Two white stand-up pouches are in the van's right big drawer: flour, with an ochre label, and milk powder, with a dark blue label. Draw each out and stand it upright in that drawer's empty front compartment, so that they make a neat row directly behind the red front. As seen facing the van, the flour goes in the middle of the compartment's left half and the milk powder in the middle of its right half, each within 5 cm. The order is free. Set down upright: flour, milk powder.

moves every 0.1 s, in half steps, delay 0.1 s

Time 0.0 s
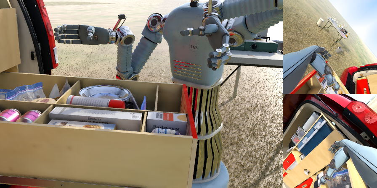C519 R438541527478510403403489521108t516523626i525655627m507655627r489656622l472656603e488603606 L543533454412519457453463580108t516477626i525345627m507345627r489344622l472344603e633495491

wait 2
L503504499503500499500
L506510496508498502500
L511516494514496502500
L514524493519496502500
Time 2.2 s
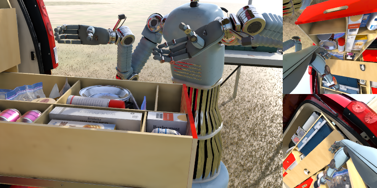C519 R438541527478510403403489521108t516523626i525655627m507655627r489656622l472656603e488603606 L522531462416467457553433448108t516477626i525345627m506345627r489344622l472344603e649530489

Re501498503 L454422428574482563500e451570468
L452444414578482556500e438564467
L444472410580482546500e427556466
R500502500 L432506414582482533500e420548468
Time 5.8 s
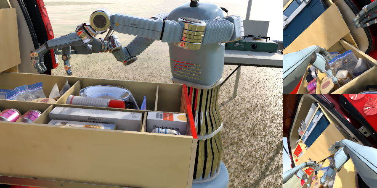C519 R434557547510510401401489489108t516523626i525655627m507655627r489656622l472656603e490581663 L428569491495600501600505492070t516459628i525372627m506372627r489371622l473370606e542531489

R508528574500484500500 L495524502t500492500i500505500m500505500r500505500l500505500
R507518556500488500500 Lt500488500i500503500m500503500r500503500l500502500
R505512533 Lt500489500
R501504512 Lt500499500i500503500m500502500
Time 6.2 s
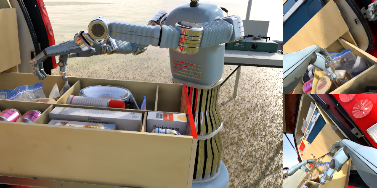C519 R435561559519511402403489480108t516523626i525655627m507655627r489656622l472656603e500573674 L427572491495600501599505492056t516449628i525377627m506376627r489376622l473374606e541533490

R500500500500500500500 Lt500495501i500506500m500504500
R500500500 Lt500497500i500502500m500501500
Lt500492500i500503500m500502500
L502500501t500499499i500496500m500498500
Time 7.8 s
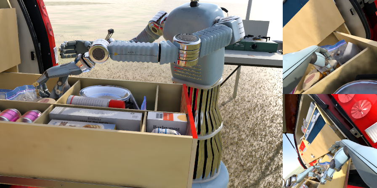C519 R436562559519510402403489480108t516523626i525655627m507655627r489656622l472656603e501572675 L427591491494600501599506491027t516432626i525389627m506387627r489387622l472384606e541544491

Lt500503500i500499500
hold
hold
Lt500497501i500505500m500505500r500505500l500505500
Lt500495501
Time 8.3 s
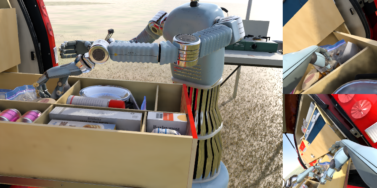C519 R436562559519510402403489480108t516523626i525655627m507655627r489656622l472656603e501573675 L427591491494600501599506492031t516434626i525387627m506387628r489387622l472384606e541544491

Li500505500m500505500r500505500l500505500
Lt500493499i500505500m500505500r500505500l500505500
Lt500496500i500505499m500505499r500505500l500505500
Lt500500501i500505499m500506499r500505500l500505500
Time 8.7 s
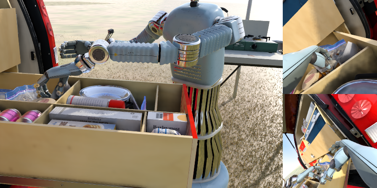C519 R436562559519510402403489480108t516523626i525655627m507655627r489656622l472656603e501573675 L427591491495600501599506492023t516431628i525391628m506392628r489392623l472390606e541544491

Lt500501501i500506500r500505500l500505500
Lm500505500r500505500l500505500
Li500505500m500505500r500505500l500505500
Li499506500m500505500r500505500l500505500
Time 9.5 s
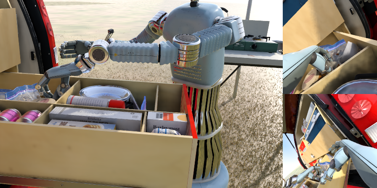C519 R435562559519510402403489480108t516523626i525655627m507655627r489656622l472656603e501573675 L427591491494600501599506491017t516434629i525400628m506401628r489402623l472402606e541544491

Li499506500m500505500r500505500
Li499506500m500505500r500505500
L503504499i499501500m500506499
Lt500495499i500502499m500501499
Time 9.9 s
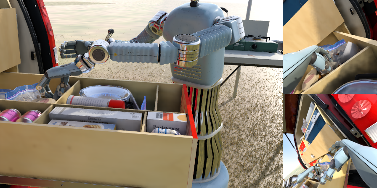C519 R435562559519510402403489480108t516523626i525655627m507655627r489656622l472656603e501573675 L427591492494600501599506491013t516434629i525404628m507405628r489408623l472407606e541544491

Lt500491498i499504498m500501499
Lt501488497i499506498m499502498
Lt501487497i498507498m499504499
hold
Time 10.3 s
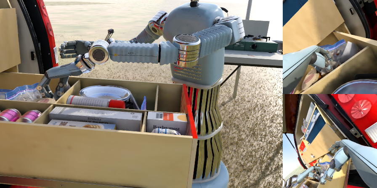C519 R435562559519510402403489480108t516523626i525655627m507655627r489656622l472656603e501573675 L427591492494600501599506491010t516431628i525404628m507405627r489408623l472407606e541544491

Li499506498
Lm500503499
hold
hold
hold
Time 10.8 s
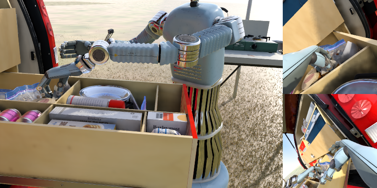C519 R435562559519510402403489479108t516523626i525655627m507655627r489656622l472656603e501573675 L427591491494600501599506491004t517427627i525406627m506406627r489408623l472407606e541545491

hold
L501498498e498490499
L503482499
L503466499
L503454499
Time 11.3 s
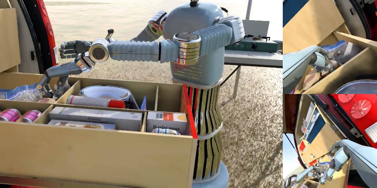C519 R435562559519510402403489479108t516523626i525655627m507655627r489656622l472656603e501573675 L428588491495600501600505492005t517427627i525406627m506406627r489409623l472407606e542542490

L501438498
L501416498
L501398498499502502500
L503388499
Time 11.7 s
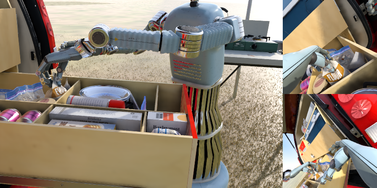C519 R435562559519510402403489479108t516523626i525655627m507655627r489656622l472656603e501573675 L428572491494600501599506491004t517427627i525406627m506406627r489409623l472407606e542534489

L503386499501500503500e500438500
L503386499e499438506
R502498501 L505388498e498442510
L518392495499500502500e505444503
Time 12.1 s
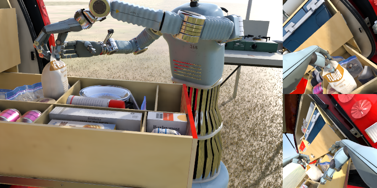C519 R435562559519510402403489480108t516523626i525655627m507655627r489656622l472656603e501573675 L428550490493600501599507491004t517427627i525406627m506407627r489409623l472407606e541524490

L535404490499500502500e526454488
L567432485e559472459
L592470477e586492438
L604494471e597504437
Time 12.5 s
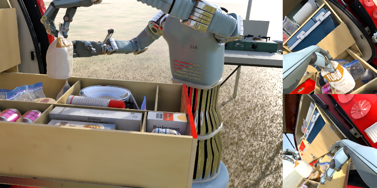C519 R435562560519510402403489480108t516523626i525655627m507655627r489656622l472656603e501572675 L438534488491600501599509491004t517427627i525406627m506407627r489409623l472407606e548514486

R502498501 L607498473e602506446
L608502475
L607502474
L607502474
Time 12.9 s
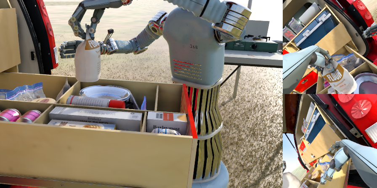C519 R435562560520510402403489479108t516523626i525655627m507655627r489656622l472656603e501572675 L462534482491600500599509491004t517427627i525407627m506407627r489409623l472407606e570516473

L607502474
R503500499 L607502474502500496500e602502490
L607502474e600498498
R500498500 L607502474e601502505
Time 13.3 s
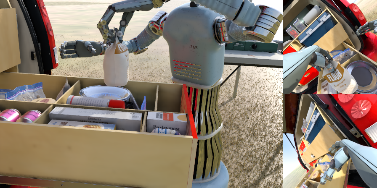C519 R436562559519510402403489479108t516523626i525655627m507655627r489656622l472656603e501573675 L488534475492600501599509492004t517427627i524407627m506407627r489409623l472407606e599518469

L607502474e600498513
L607504474e598494521
L607502474
L605502473
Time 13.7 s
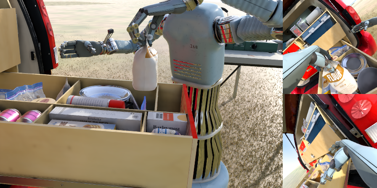C519 R435562559519510402403489479108t516523626i525655627m507655627r489656622l472656603e501572675 L508535471492600501599508492003t517427627i524407627m506407627r489409623l472407606e616517472

L595502476
L575500482
L552498487
L528498493
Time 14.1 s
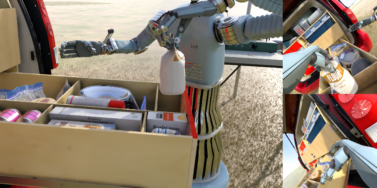C519 R436562559520510402403489479108t516523626i525655627m507655627r489656622l472656603e501572675 L527536466492600501599508492003t517427627i524407627m506407627r489409623l472407606e634514480

hold
L500498500499500497500
hold
hold
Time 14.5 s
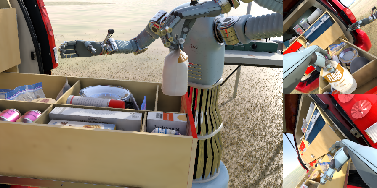C519 R435562559519510402403489480108t516523626i525655627m507655627r489656622l472656603e501572675 L529536465493600501599507491003t517427627i524407627m506407627r489409623l472407606e637513482

hold
hold
hold
hold
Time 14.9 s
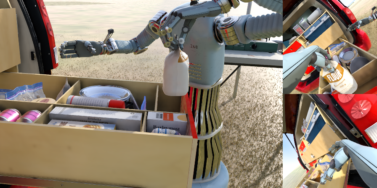C519 R435562560519510402403489480108t516523626i525655627m507655627r489656622l472656603e501572675 L529536465493600501599507491003t517427627i524407627m506407627r489409623l472407606e636513482

hold
hold
hold
hold
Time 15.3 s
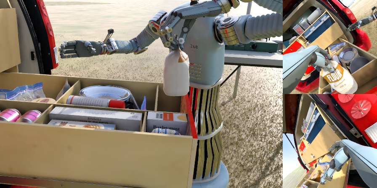C519 R435562560519510402403489480108t516523626i525655627m507655627r489656622l472656603e501572675 L529536465493600501599507491003t517427627i524407627m506407627r489409623l472407606e636513482

hold
hold
hold
hold
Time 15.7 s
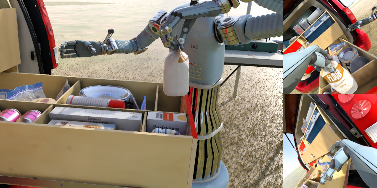C519 R435562559519510402403489480108t516523626i525655627m507655627r489656622l472656603e501572675 L529536465493600501599507491003t517427627i524407627m506407627r489409623l472407606e636513482

hold
hold
hold
hold
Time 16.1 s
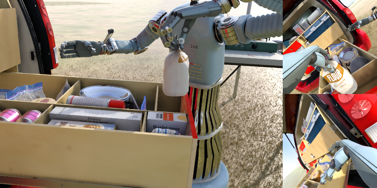C519 R435562559519510402403489480108t516523626i525655627m507655627r489656622l472656603e501572675 L529536465493600501599507491003t517427627i524407627m506407627r489409623l472407606e636513482

L502496501
hold
hold
L501506503
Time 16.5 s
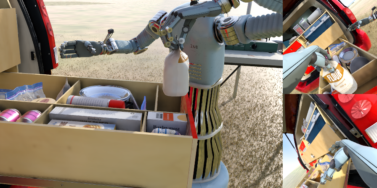C519 R435562559519510402403489480108t516523626i525655627m507655627r489656622l472656603e501572675 L529536465493600501599507491003t517426627i524407627m506407627r489409623l472407606e636513482

L501520503
L499532502501500503500
L499536502
L499544502
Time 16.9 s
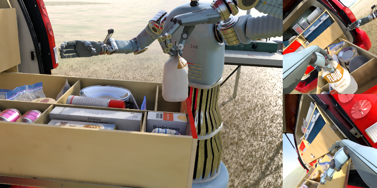C519 R435562559519510402403489479108t516523626i525655627m507655627r489656622l472656603e501572675 L528543466492600501599508491003t517426627i524407627m506407627r489409623l472407606e638514483

L501554503
L502562501
L502564501e505506503
L502566501
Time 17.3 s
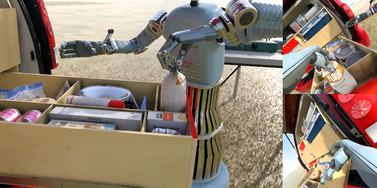C519 R435562559519510402403489479108t516523626i525655627m507655627r489656622l472656603e501572675 L528555466492600501599508491003t517426627i524407627m506407627r489409623l472407606e639516483

L504566502
L504570502
L504574502
L504568502
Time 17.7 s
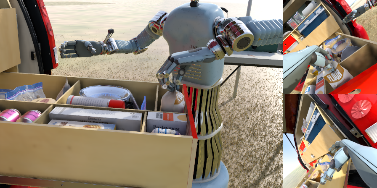C519 R436562559519510402403489479108t516523626i525655627m507655627r489656622l472656603e501572675 L529571466492600501599509491002t517426627i524407627m506407627r489409623l472407606e640519483

L504552500
L504536500
L504528502
L504524502
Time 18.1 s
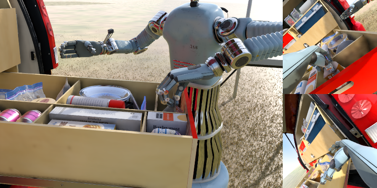C519 R435562559519511402403489479108t516523626i525655627m507655627r489656622l472656603e501572675 L530582466492600501599509491002t517426627i524407627m506407627r489409623l472407606e640524482

L504522500
L504514500
hold
L502498501
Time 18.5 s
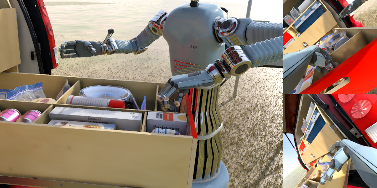C519 R435562559519510402403489479108t516523626i525655627m507655627r489656622l472656603e501572675 L530587466492600501599509491001t517425627i524407627m506407627r489409623l472407606e640527482

hold
hold
hold
hold
hold
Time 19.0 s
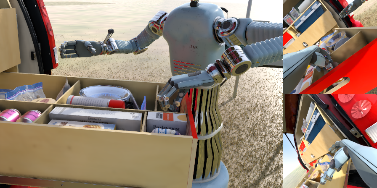C519 R435562559519510402403489480108t516523626i525655627m507655627r489656622l472656603e501572675 L530587466492600501599508491001t517425627i524408627m506407627r489409623l472407606e640527482

Lt499500501i500500499m500499500r500498500l500497501
L500494500t499507502i501488501m501488501r500488501l499488502
L502492501t499515502i500479502m501476501r500473500l499476502
L502488501t500517500i500475501m500479500r500476500l500474500
L502482501t500515498i500479499m500485499
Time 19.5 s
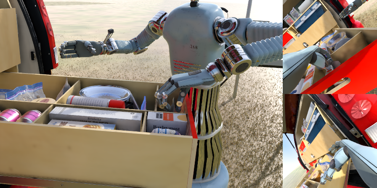C519 R436562559519510402403489479108t516523626i525655627m507655627r489656622l472656603e501572675 L531585466492600501599508492032t516438629i525389628m507389628r489387623l471386609e640526482

L498468499t500507499i500489499m499487499r500490499l501489497
L497442501m500489499e500472504
L497418501501500498500m500496500e503460508
L488408508t500498498
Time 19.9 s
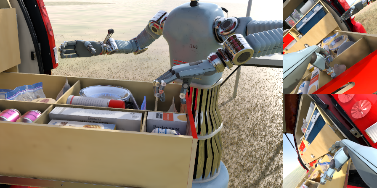C519 R435562559519510402403489480108t516523626i525655627m507655627r489656622l472656603e501572675 L530575466492600501599508491052t516446629i525378627m506376627r489378623l472375606e640522483

L468414516503500497500t500499499
L440438530m500501500
L417470541504502500500
L406492547504502500500
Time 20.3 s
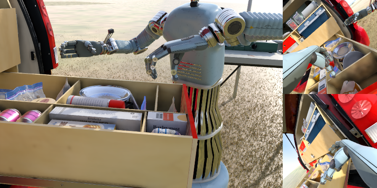C519 R436562559519510402403489480108t516523626i525655627m507655627r489656622l472656603e501572675 L521560471494600503599507491050t516444628i525378627m507377627r489377622l472375606e635519480

L405498549504500500500
L405500549504500500500e405516467
L405500549506500501500
L405500549506500501500
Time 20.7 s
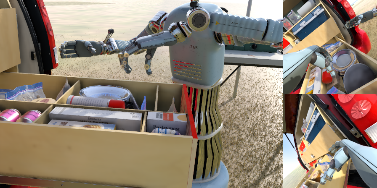C519 R435562559519510402403489480108t516523626i525655627m507655627r489656622l472656603e501572675 L500560481495600507599505491049t516444628i525378627m506377627r489377622l472375606e616525471

L405502549504500500500
L403502548504500502500
L403502548504500502500e399506504
L405502549506500501500e400502511
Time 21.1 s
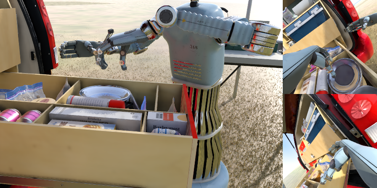C519 R435562559519510402403489480108t516523626i525655627m507655627r489656622l472656603e501573675 L478560492496599511599505491049t516444628i525378627m506377627r489377622l472375606e593528468

L405502549506500501500
L406504547504500502500
L404504546504500502500
L405510544506500501500
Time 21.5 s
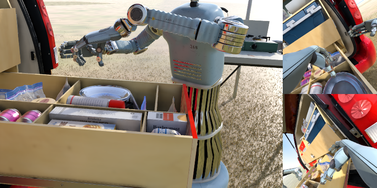C519 R435562559519510402403489480108t516523626i525655627m507655627r489656622l472656603e501573675 L457560503497599515599505491049t516444628i525378627m506377627r489377622l472375606e571529472

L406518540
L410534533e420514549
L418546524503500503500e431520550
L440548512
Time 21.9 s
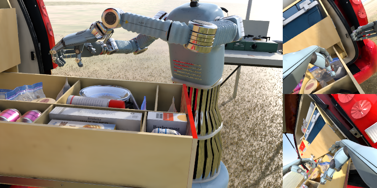C519 R435562560519510402403489480108t516523626i525655627m507655627r489656622l472656603e501572675 L435566512498598518599504490049t516444628i525378627m506377627r489377622l472375606e546532485

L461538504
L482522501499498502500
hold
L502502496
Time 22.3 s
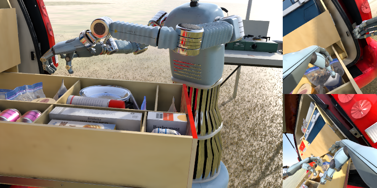C519 R435562559519510402403489480108t516523626i525655627m507655627r489656622l472656603e501572675 L429572513497598518599504491049t516444628i525378627m506377627r489377622l472375606e542535489

hold
L500502496t500495500i500506500m500506500r500505500l500506500
L499508484i500510500m500510500
L498516471i500505500m500505500r500505500l500506500
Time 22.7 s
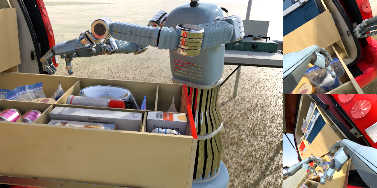C519 R435562559519510402403489479108t516523626i525655627m507655627r489656622l472656603e501572675 L429572512497598518599505491045t516442628i525380627m506380627r489379622l472378606e542535489

L496524461t500496499i500505500m500505500r500505500l500505500
L496530461t500497499r500505500
L496534470t500496499
L498536481t500499500
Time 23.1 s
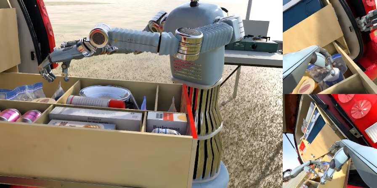C519 R435562559519510402403489480108t516523626i525655627m507655627r489656622l472656603e501572675 L429578504497598519599505491033t516437627i525387627m506387627r489386622l472384606e542539490

L498538490t500497500i500503500m500502500
L500540496t500499500i500501500m500501500
L499536497
L501530498i500499500m500499500
